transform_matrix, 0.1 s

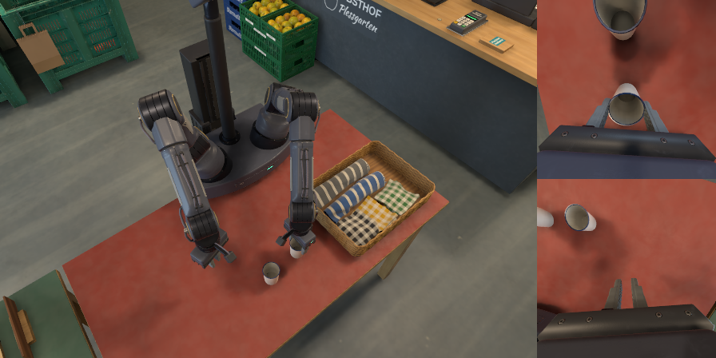R 443 -346 192, 1 0 -100, 34 -94 0, 16. L 510 -61 68, 0 1 -100, -100 -3 0, 56. Base. Camera 907 -464 1216, -48 34 -80, 59 81 -1
right matrix: 0.941 0.339 0.006 0.443 0.339 -0.941 -0.002 -0.346 0.005 0.004 -1.000 0.192; gripper: 0.016
left matrix: 0.030 -1.000 0.002 0.510 -1.000 -0.030 0.006 -0.061 -0.006 -0.002 -1.000 0.068; gripper: 0.056
base: 0.000 0.000 0.000

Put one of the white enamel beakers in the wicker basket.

right matrix: 0.941 0.339 0.006 0.443 0.340 -0.941 -0.002 -0.346 0.005 0.004 -1.000 0.192
left matrix: 0.031 -1.000 0.007 0.509 -1.000 -0.030 0.003 -0.060 -0.003 -0.007 -1.000 0.077; gripper: 0.053
